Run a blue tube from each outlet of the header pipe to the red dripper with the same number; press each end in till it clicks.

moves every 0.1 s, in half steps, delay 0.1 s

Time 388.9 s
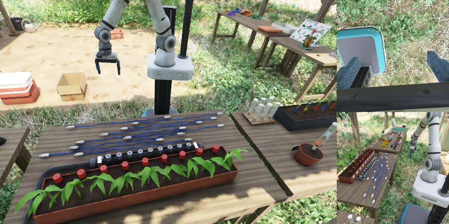C540 R422633498501600500400501498110e473508539

hold
B500500497
B500500490
B500500479
B500500465
R498500501 B500500452
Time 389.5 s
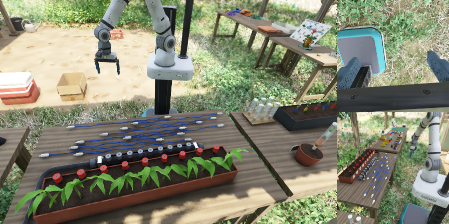C540 R419633501501600500400501502110e472508540

R498500501 B501500439
R499500503 B501499427
B501499416
B500499406
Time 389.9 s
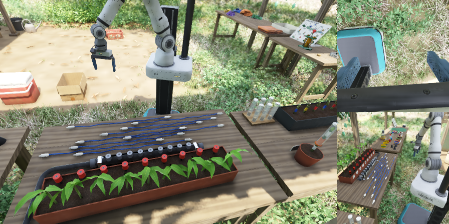C540 R411633511501600500401501513110e469508544

B500498399
R498500501 B500497392
R499500503500502500500 B500497386
B501496384
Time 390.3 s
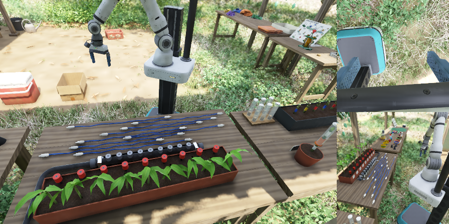C540 R399633533501600500406501534110e463508552

B501495384
B500496386
B500495389
B502491395
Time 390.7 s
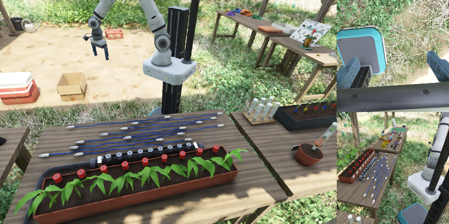C540 R392632565500600500419500559110e457508567

B502492402
B499495411
R508494499 B502491422
B502490436
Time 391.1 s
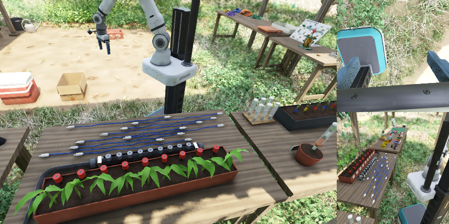C540 R390632590500600500434500575110e454508578

B499493450
B498492458
R499500498500498500500 B498490470
B497491480
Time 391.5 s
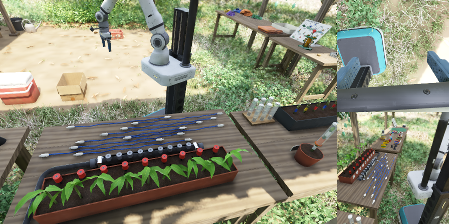C540 R391632600500600500441500580110e454508581

B501491487
R504496499 B511490492
B522491500
B530493513
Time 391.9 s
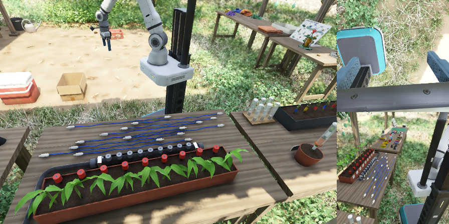C540 R387633604501600499445501583110e449508582

B537494517
R499500498 B541495518
B541496518
B539496518
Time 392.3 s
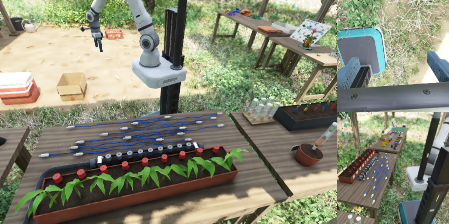C540 R374633595501600499445501584110e438508575

B535497518
B528497518
B518497518
B508497518
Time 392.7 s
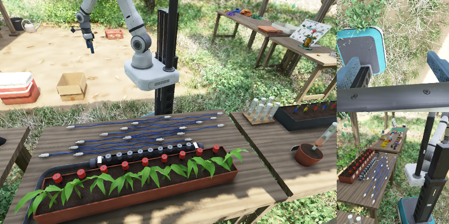C540 R362633587501600500445501584110e425508566

B502498520
B502498523
B504499532
R497502497 B507499544
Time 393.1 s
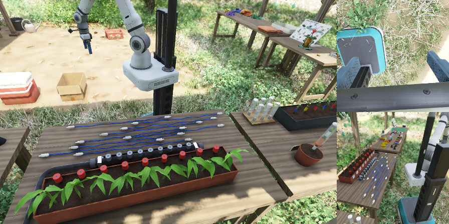C540 R359632581501600500441501581110e422508562

R499500498 B509499557
B512500570
B514500583
R499500498 B516501595
